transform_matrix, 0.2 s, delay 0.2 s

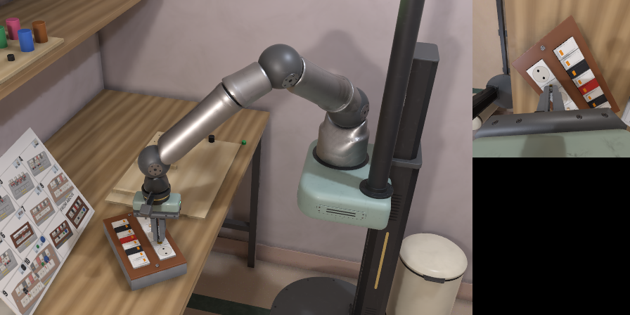R 455 412 72, 0 0 -100, 98 18 0, 5. Base. Camera 23 1431 996, 19 -83 -53, -97 -24 2
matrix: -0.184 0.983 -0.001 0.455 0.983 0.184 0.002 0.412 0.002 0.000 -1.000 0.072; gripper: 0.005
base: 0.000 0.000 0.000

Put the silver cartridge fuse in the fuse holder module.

matrix: -0.184 0.983 0.002 0.455 0.983 0.184 0.000 0.412 0.000 0.002 -1.000 0.067; gripper: 0.000
